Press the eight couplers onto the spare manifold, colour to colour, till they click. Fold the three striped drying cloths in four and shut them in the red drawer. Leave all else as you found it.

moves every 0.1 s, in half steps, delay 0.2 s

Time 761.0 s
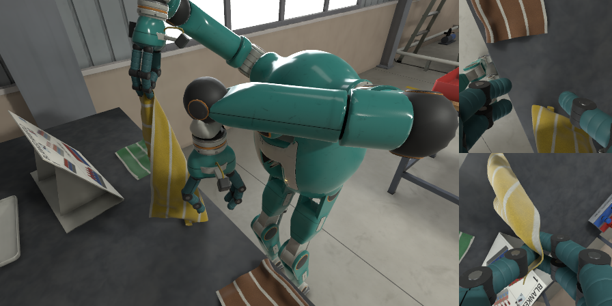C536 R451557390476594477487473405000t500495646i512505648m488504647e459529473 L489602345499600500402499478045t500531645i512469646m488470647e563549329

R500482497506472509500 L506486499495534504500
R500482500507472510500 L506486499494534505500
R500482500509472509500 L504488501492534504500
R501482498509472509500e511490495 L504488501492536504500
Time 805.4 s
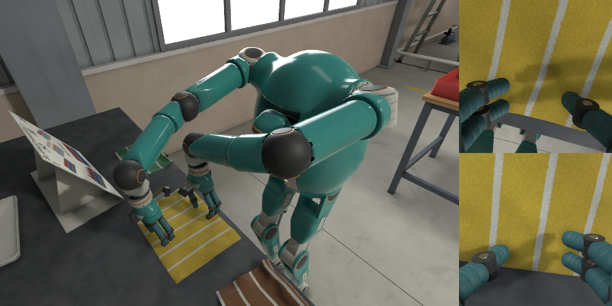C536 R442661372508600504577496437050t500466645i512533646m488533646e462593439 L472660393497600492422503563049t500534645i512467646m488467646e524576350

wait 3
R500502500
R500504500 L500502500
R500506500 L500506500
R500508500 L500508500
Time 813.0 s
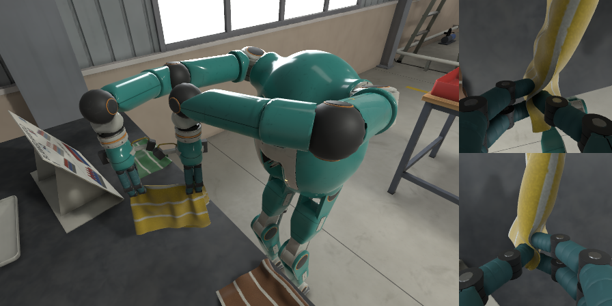C536 R435618375510600499523497403000t500490645i512504647m488504646e456571444 L471617373492600495476503597000t500506645i512491648m488491645e540557338

R493500503500528500500 L488500469502530501500
R496502502500530500500 L485502467500530503500
R499502502500530500500 L482502467499530502500
R502502501500530500500 L481502469500530500500
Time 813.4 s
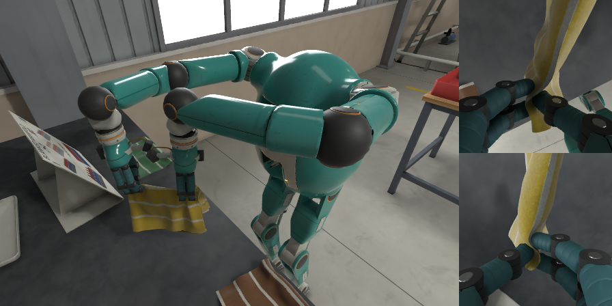C536 R434618375509600496501496400000t500490645i512504646m488504646e454571447 L468617366491600497498503600000t500505645i512491648m488491645e541559336

R502502501501530498500 L479504470500530500500
R499504502501530498500 L479504470500530500500
R499504502500530500500e492496511 L481502469500530500500
R502502501500530500500 L481502469500530503500
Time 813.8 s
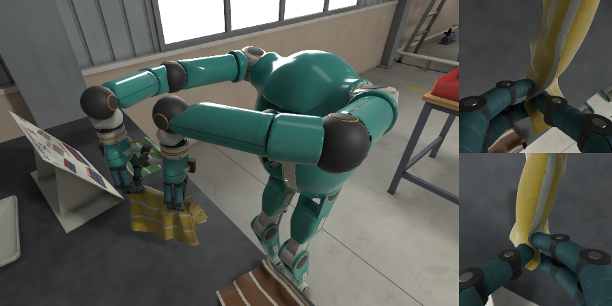C536 R434618376509599495479497402000t500490645i512504646m488504646e453572449 L464617359491600499521503598000t500505645i512491647m488491645e540562336

R502500501500528500500 L481502469500530503500
R500502500500528500500 L481504469500528500500
R500504500500530500500 L481504469500528500500
R499504502500530500500 L478504469499530502500
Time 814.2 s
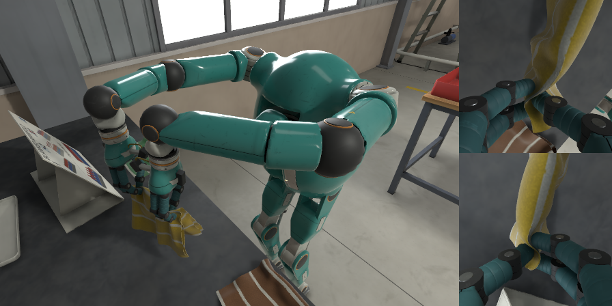C536 R434619376507599493458496409000t500490645i512504646m488504646e451571451 L460618353491600501542503591000t500505645i512491647m488491645e538564337

R499502502500526500500 L482502474499526502500
R500500500500520500500 L487502481500520500500
L494500488500512500500
R502502501501504498500 L498500496
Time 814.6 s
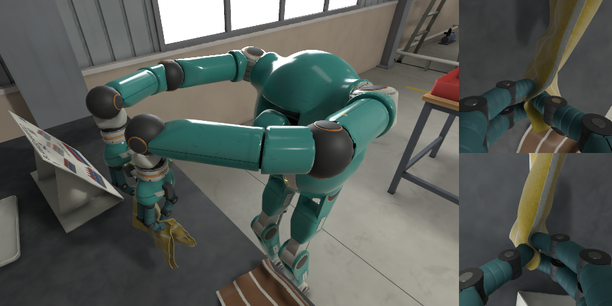C536 R434619376505599491441496419000t500490645i512504646m488504646e450572452 L456618347491600502558503581000t500505645i512491647m488491645e536566339

hold
R500500500500500500500
hold
R500500500
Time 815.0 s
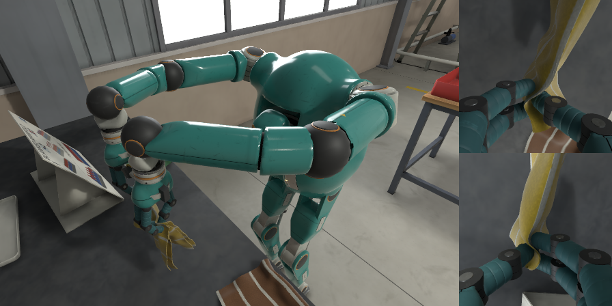C536 R434619376506599491440497420000t500490645i512504646m488504646e450572452 L456618346491600503560503580000t500505645i512491647m488491645e535566339

hold
hold
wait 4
R498510499 L498510499
R497520498502500501500 L498522496
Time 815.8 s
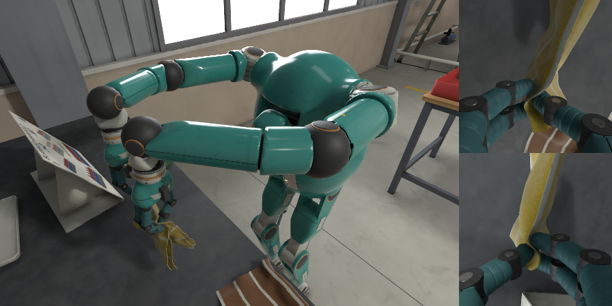C536 R434619376506599491440496420000t500490645i512504646m488504646e450572452 L456618346491600502560503580000t500505645i512491647m488491645e535566339

R500532497 L500532497
R506534499 L502534501
R514534508 L513534509
R522530518500502500500 L524530515e520504482
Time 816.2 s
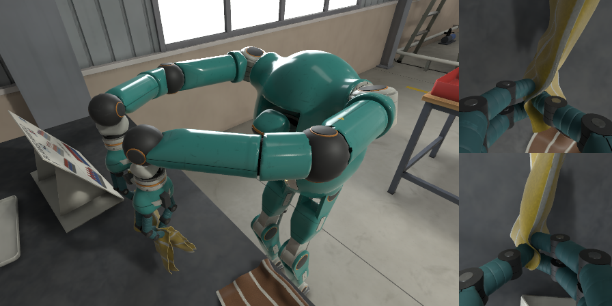C536 R434625376505600492440497420000t500490645i512504646m488504646e450575452 L456624346491600502560503580000t500505645i512491647m488491645e535569338

R528526523e479510532 L529526521
R530526524 L532526523
R532526523 L534526522
R532528523500500500500 L534526522
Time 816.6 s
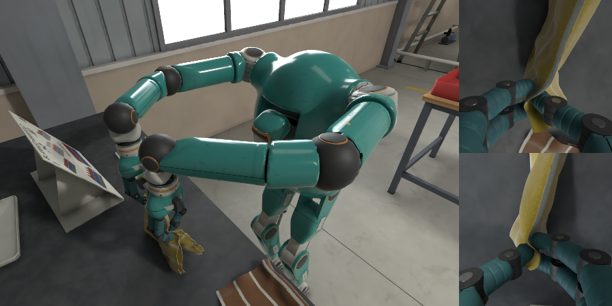C536 R440631380505600492439497420000t500490645i512504646m488504646e446578459 L461630350491600502560504580000t500505645i512491647m488491645e540570334

R530526524 L532528523
R530526524 L532528523
R531528522 L531528522
R531528522 L531526522
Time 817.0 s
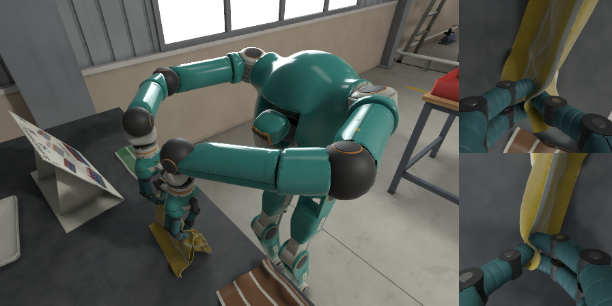C536 R447637385505600492439496420000t500490645i512504646m488504646e443582464 L469637355491600502560504580000t500505645i512491647m488491645e545572331

R530530524 L531528522
R531530522 L532530521
R529532521 L529532521
R528532520 L529532521501500498500
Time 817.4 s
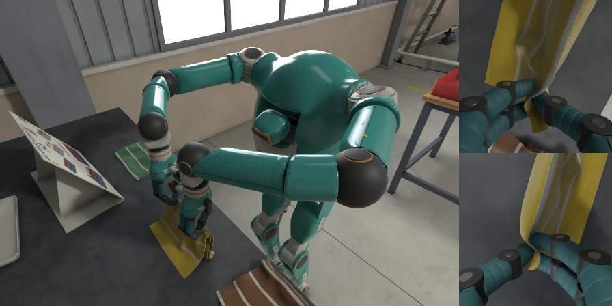C536 R454644390505600492440497420000t500490645i512504646m488504646e442586469 L475643360491600502560504580000t500505645i512491647m488491645e548574329

R528532520e496510512 L530532519
R528530520 L529532521
R528532523502500501500 L529532521
R528534523 L529532521
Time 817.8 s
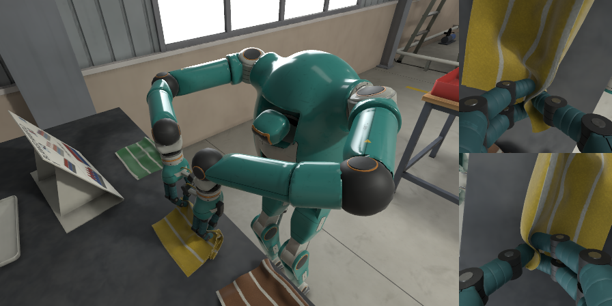C536 R460651394505600492440497420000t500490645i512504646m488504646e441588472 L481650365491600503560503580000t500505645i512492647m488491645e551577327

R528532523 L528530520
R528530520 L528530520
R523524516 L524524518
R516516512 L519516511e503500500
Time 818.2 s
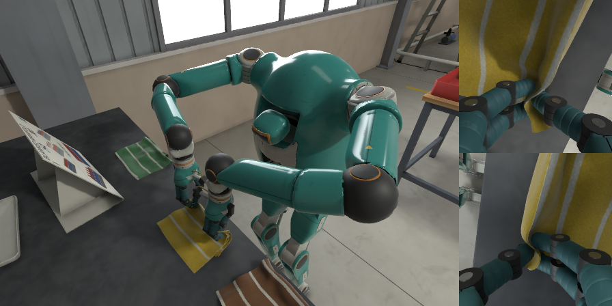C536 R466658399505600492440497420000t500490645i512504646m488504646e441592474 L488657369491600503560503580000t500505645i512492647m488491645e553580326

R510510507 L511510505
hold
hold
hold
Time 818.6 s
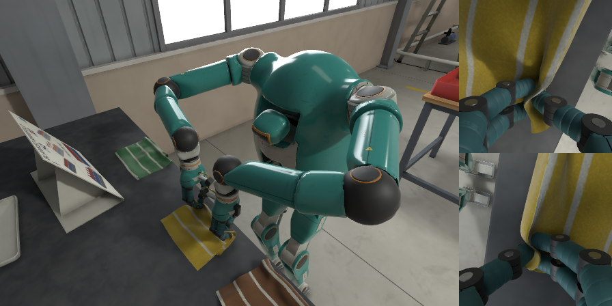C536 R469660401505600492440497420000t500490645i512504646m488504646e441594475 L490659371491600503560503580000t500505645i512492647m488491645e553580326

R497498500t500527484i500478488m500478488 L498500499t500474483i500524487m500519491
Rt500517490i500489493m500489493 L498498499t500486490i500514492m500510495
R500496500t500496498i500510499m500510499 L500496500t500508499i500494498m500492500
R500496500t500480500i500524500m500524500 Lt500525501i500480500m500480502
Rt500476502i500525501m500525501 L500498500t500528502i500476500m500477502
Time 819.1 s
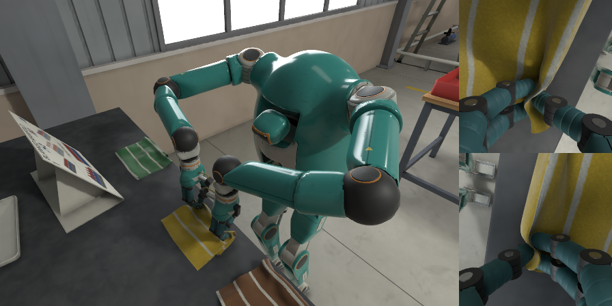C536 R468660401505600493440497420000t500490644i512506646m488505646e441594475 L490659371491600503560503580000t500506644i512491646m488491645e553580326

Rt500480502i500521501m500521501 Lt500522502i500481501
Rt500492500i500510500m500510500 Lt500509500i500491500m500492500
Rt500499500i500503500m500503500 Lt500501500i500498500m500498500
hold
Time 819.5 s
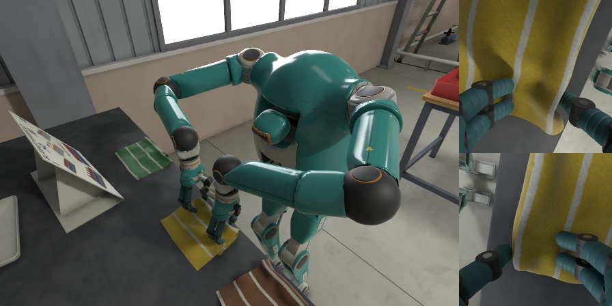C536 R468659401505600493440497420045t500468646i512530647m488530647e441593475 L490658371491600503560503580046t500532646i512469647m488469647e553580326

R500498500 L500498500
R500490500 L500490500
R500478500 L500478500499500502500
R499466502499502502500 L501466498
R498458503 L504458495498502499500
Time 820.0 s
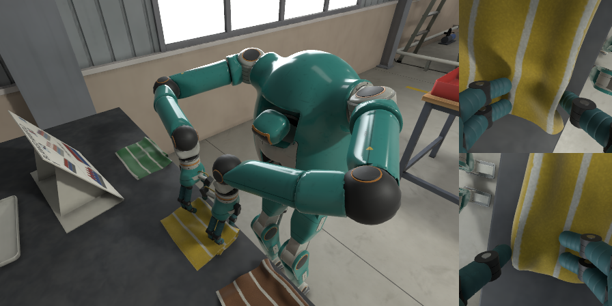C536 R468658401505600493440497420045t500469646i512530647m488530647e440592475 L490657371491600503560503580045t500531646i512469647m488469647e554579326

R494454508500508500500 L506456492497508498500
R492456511502514501500 L507456490497514498500
R492456514503516502500 L509456487500516497500
R489458515503516502500 L511458485500516497500
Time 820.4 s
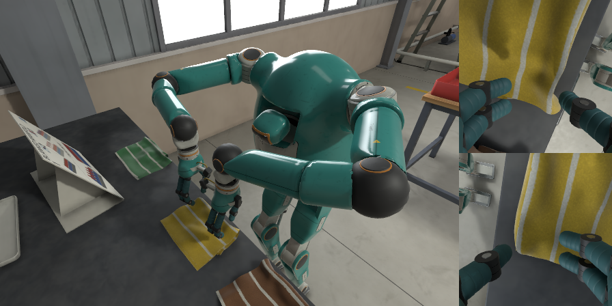C536 R467648402504600492436496423045t500469646i512530647m488530647e439587477 L491648369491600501563504577045t500531646i512469647m488469647e555574326

R492464511502512501500 L509464487498512499500
R494476508502508501500 L506476492498508499500
R496488505 L501488496498506499500
R499496502502502501500 L501496498
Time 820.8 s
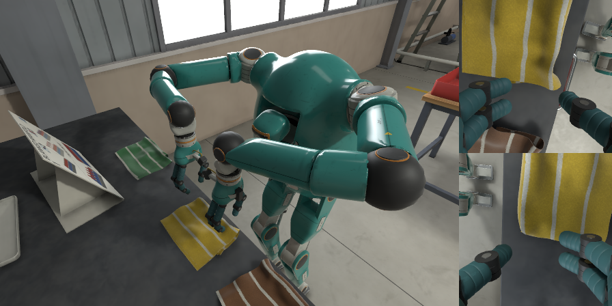C536 R466640404501600493429496430045t500469646i512530647m488530647e439583479 L493639367493600501571504571045t500531646i512469647m488469647e559569325

hold
L500500500
hold
hold
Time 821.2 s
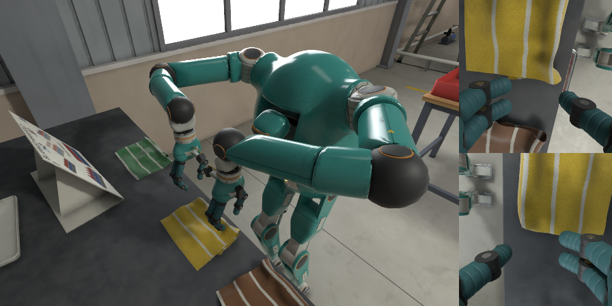C536 R465639405501600494428496431045t500469646i512530647m488530647e439582478 L493638366493600501572504569045t500531646i512469647m488469647e559569325

hold
hold
L500502500
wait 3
B497500500
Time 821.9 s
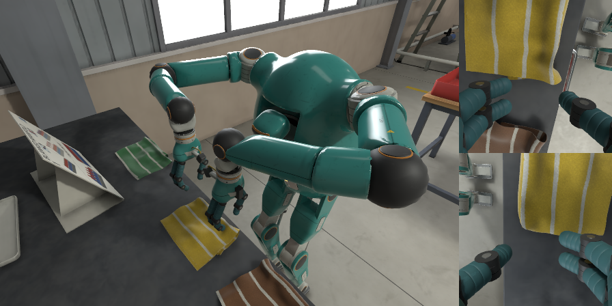C536 R465639405501600494428496431045t500469646i512530647m488530647e439582478 L493639366493600501572504569045t500531646i512469647m488469647e559569325

B488500500
B476500500
B464501501
B453501501
L503498502 B444501501
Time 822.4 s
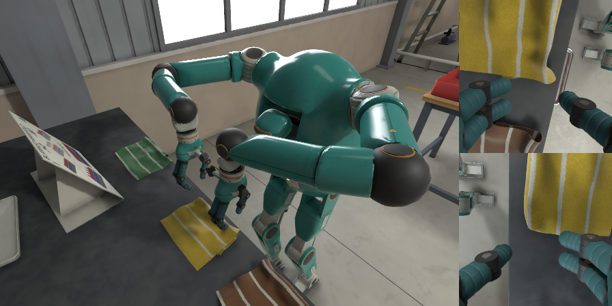C536 R470640408501600494428497431045t500469646i512530647m488530647e446582483 L498639370494600501572504569045t500531646i512469647m488469647e566569330

B439501501
B437501501
B437501501
B439501501
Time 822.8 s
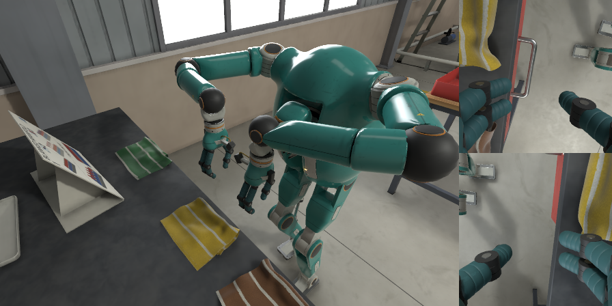C536 R491639422501600494428496431045t500469646i512530647m488530647e467582498 L519639384493600501572504569045t500531646i512469647m488469647e588569345

B444501501
B452501501
B462500501
B474500501
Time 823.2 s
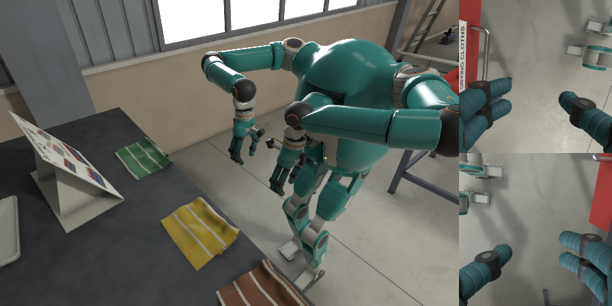C536 R513639437501600494428496430045t500469646i512530647m488530647e488582512 L541638399493600501572504570045t500531646i512469647m488469647e608569359

B486500500
hold
hold
hold
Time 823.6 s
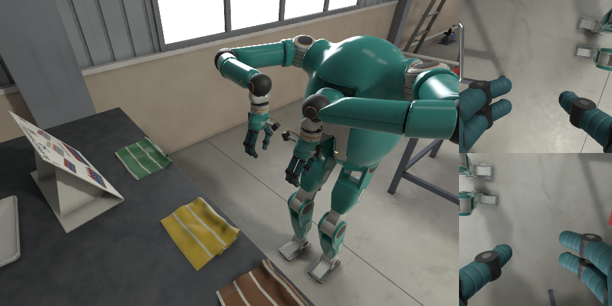C536 R521639443500600494428496430045t500469646i512530647m488530647e494582516 L549638405493600501571505570045t500531646i512469647m488469647e614569364

hold
hold
hold
hold
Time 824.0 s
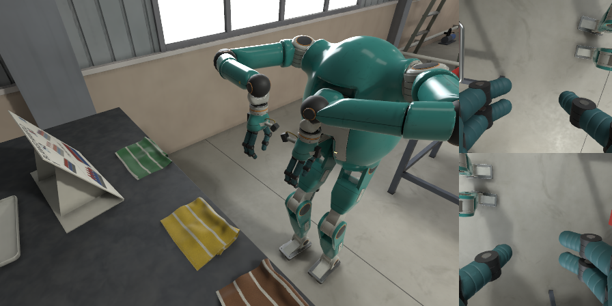C536 R520639442501600494428496430045t500469646i512530647m488530647e493582516 L548639404493600501571504570045t500531646i512469647m488469647e614569363

hold
L495508494495502504500t500495500i500505500m500505500
L487516488491504508500
L478528479486508512500i500505500m500505500
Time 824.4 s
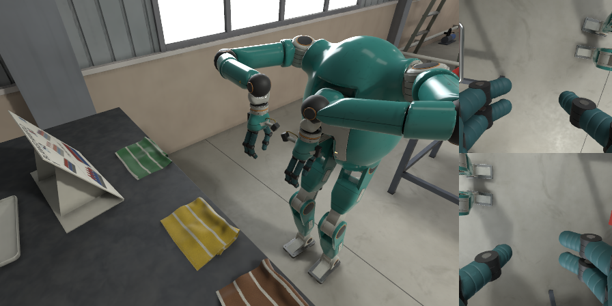C536 R520639442501600494428496430045t500469646i512530647m488530647e493582516 L548639404493600500572505570045t500531646i512469647m488469647e614570363

L470536473483510517500t500493498i500505499m500505499
L469538472481510519500t500499500i500501500m500501500
L470540470480510517500
L470540470480510517500
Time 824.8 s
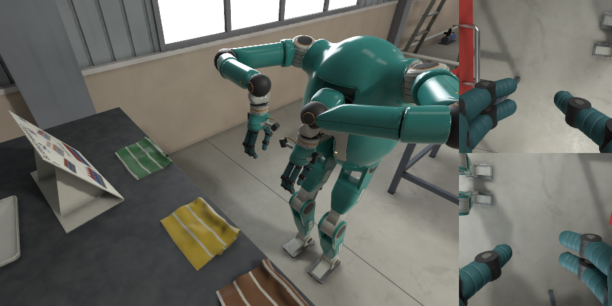C536 R521639443501600494428496430045t500469646i512530647m488530647e494582516 L543645399483598490574519564032t500524645i512475646m488475646e613573363

L471542471481510519500
L473544473483506520500
L475546474483502520500
L473548475486500519500
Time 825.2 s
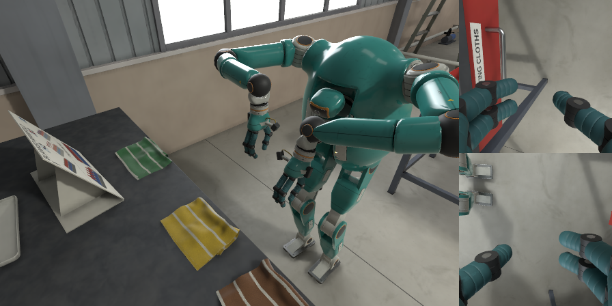C536 R521639443501600494428496430045t500469646i512530647m488530647e494582516 L536654392469593478575538554033t500526646i512475647m488475646e612579363

L475550477486498519500
L475550477486498519500
L476550475487500521500
L476550475487500521500
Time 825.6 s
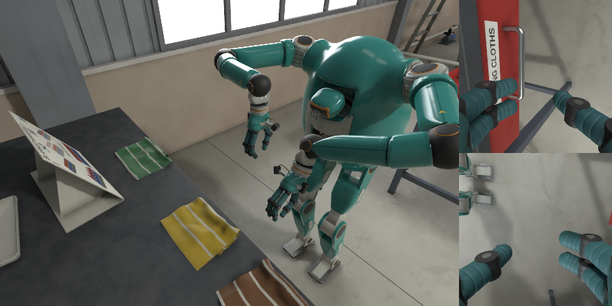C536 R521639443501600494428496430045t500469646i512530647m488530647e494582516 L530664387457584468569554549034t500526646i512475647m488475646e611588364

L478548476486500519500
L481540481488500516500
L487528488492500511500
L493514492495500506500
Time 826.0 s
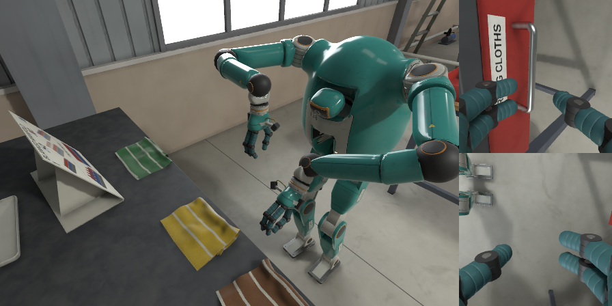C536 R521639443501600494428496430045t500469646i512530647m488530647e494582516 L525675382446574461560567543034t500526646i512475647m488475646e611599366

hold
hold
hold
L498502499t500499500i500501500
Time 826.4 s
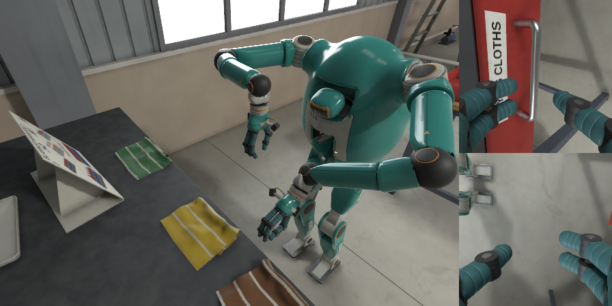C536 R521639443501600494428496430045t500469646i512530647m488530647e494582516 L523677380443571459557571541034t500526646i512475647m488475646e611601366

L495504496t500492498i500506499m500506499
L494508495t500497500i500503500m500503500
L494508495t500493498i500505499m500506499
L494508495t500484494i500513496m500513496
L494508495t500497500i500502500m500502500
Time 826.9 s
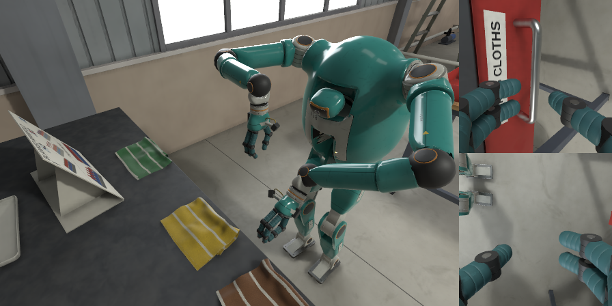C536 R521639443501600494428496430045t500469646i512530647m488530647e494582516 L522679379443571459558571541025t500521645i512479646m488478646e610602367

L494510495t500505502i500497501m500497501
L495508496
L494508498i500496501
L494508495
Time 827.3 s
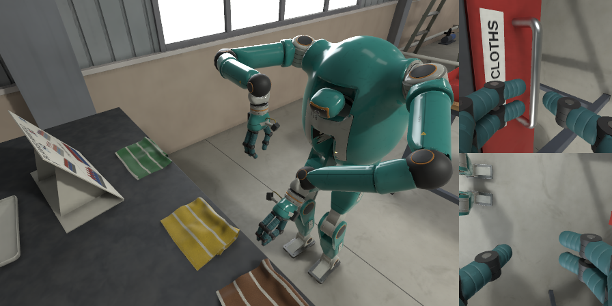C536 R521639443501600494428496430045t500469646i512530647m488530647e494582516 L521680378443571459558571541022t500519645i512480646m488480646e610603368

L494508495
L494508495
L494508495t500501500
L494508495
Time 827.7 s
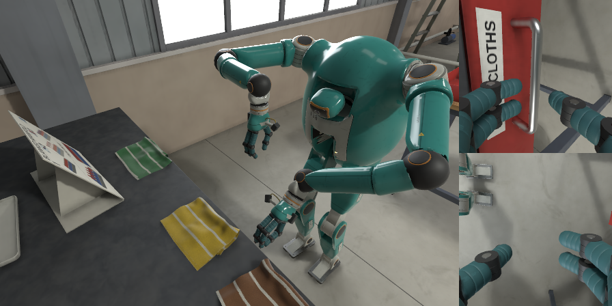C536 R521639443501600494428496430045t500469646i512530647m488530647e494582516 L519682377443571459558571541025t500521645i512479646m488479646e609604368

L494508495
L494510495
L494508495
L494508495
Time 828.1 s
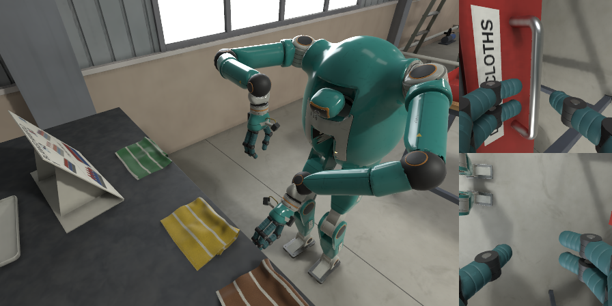C536 R521639443501600494428496430045t500469646i512530647m488530647e494582516 L518684376443571459558571541026t500522645i512479646m488479646e608605369

L494508495
L494508495
L494508495
L494508495
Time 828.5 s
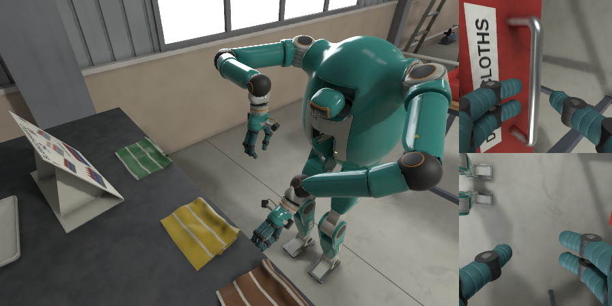C536 R521639443501600494428496430045t500469646i512530647m488530647e494582516 L516686375443571459558571541026t500522645i512479646m488479646e607606370

L494508495
L494508495
L495506496
hold
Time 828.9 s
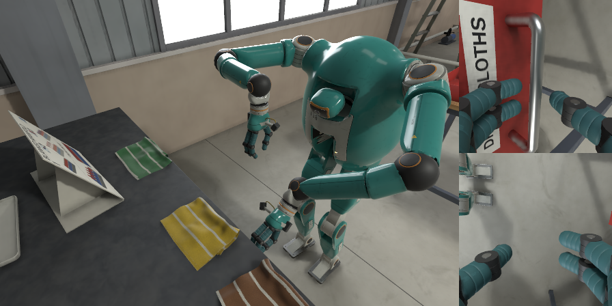C536 R521639443501600494428496430045t500469646i512530647m488530647e494582516 L515687374443571459558571541026t500522645i512479646m488479646e606607371

hold
L500500500
hold
Lt500496500i500504500m500504500
hold
Lt500496500i500504500
Lt500496500i500504500m500504500
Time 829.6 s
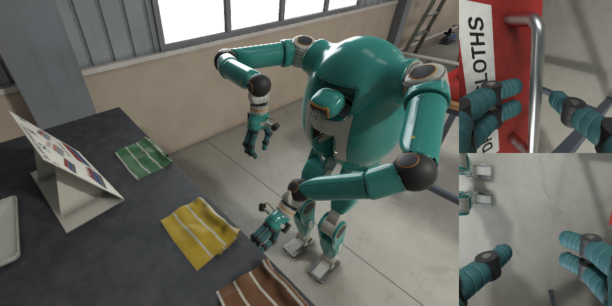C536 R521639443501600494428496430045t500469646i512530647m488530647e494582516 L515688374443571459558571541021t500520645i512481646m488481646e606607371

Lt500496500i500504500m500504500
Lt500496500i500504500m500504500
Lt500496500i500504500m500504500
Lt500496500i500504500m500504500
Lt500496500i500499500m500504500
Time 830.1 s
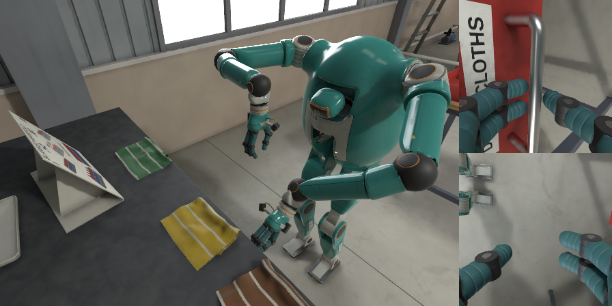C536 R521639443501600494428496430045t500469646i512530647m488530647e494582516 L515688374443571459558571541011t500515645i512486646m488486646e606607371

Lt500496499i500504499m500503499
Lt500485493i500512495m500511495
Lt500476486i500521490m500519490
Lt500474484i500522489m500521489
Lt500474484i500522489m500521489
Lt500475485m500521490
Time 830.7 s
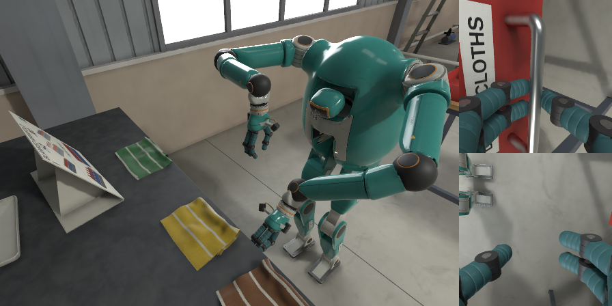C536 R520639442501600494428496430045t500469646i512530647m488530647e493582516 L515688374443571459558571541005t500511645i512488646m488489646e606607371

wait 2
L503498502
L508498506
L511498508
L513498509
L513498509501500498500
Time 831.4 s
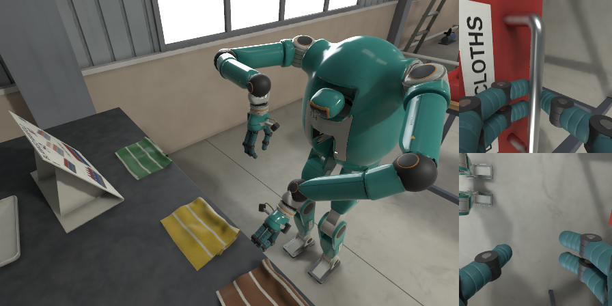C536 R520639442501600494428496430045t500469646i512530647m488530647e494582516 L515688374443571459558571541004t500510644i512488646m488489646e606608371

L513498509
L513498509
L515498511
L515498511
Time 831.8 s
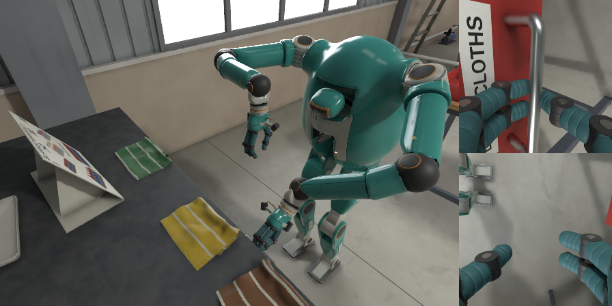C536 R520639442501600494428496430045t500469646i512530647m488530647e494582516 L517688376443571459558570542004t500510644i512488646m488489646e607607370

L513496509
L513496509
L513498509501500498500
L511498508
